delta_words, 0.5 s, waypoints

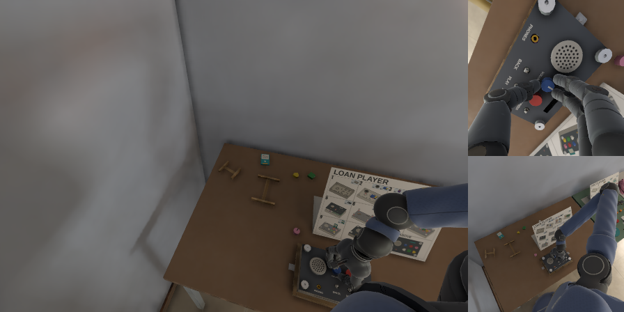R 359 845 237, -1 100 2, -27 -2 96, 22, tips 0 -22 176, 15 23 177, -15 22 178. Base. Camera 923, 0 74 68, 100 1 0

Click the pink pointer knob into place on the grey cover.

R up 32 near 1 tipaway 0 open 3t500498500i500500501m500501500 B500500500
